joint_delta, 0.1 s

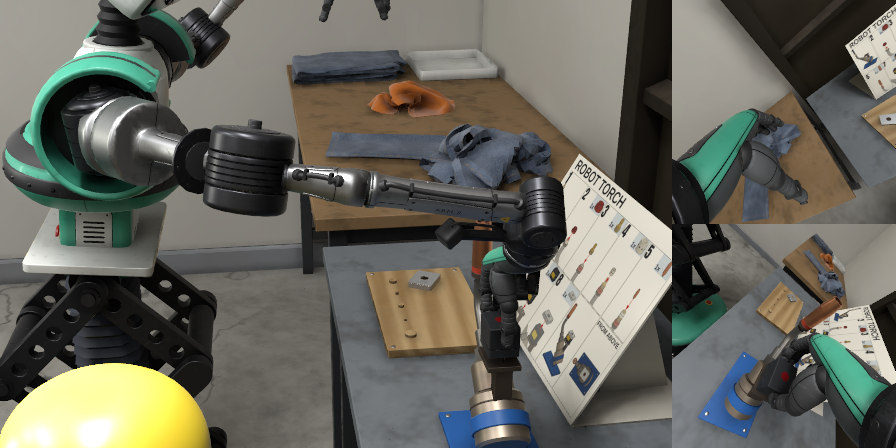R joints 103 55 -111 55 139 -83 -98, 537 -384 193, 1 -1 -100, 0 100 -1, 44, tips 14 15 124, 23 74 125, 6 74 125, -10 43 56, -22 41 51. L joints 66 74 -13 107 79 -105 20, 433 401 463, 0 0 -100, -100 0 0, 96, tips 15 12 123, 21 -106 124, 4 -106 125, -13 -107 122, -28 -104 102. Torso joints 269. Base. Camera 243 -1446 777, 7 92 -38, 100 -9 -2

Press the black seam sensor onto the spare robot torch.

R494499501498500503497485t503527494i499488498m500487496r500500500l501499501 L499500500500500500500500 B500500500
